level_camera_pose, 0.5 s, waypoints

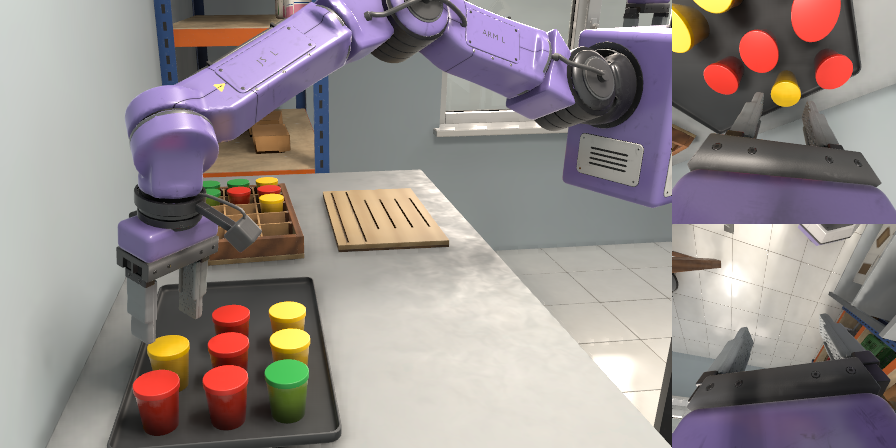R 709 124 1521, 0 100 0, -85 0 -53, 94. L -187 333 616, -14 99 10, -57 0 -82, 56. Base. Camera 425, 0 35 94, 100 1 0
R677531630500600500415500447094 L453583404486599510443500418056 B500500500

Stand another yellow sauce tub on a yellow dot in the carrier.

L453593404486599510443500418056
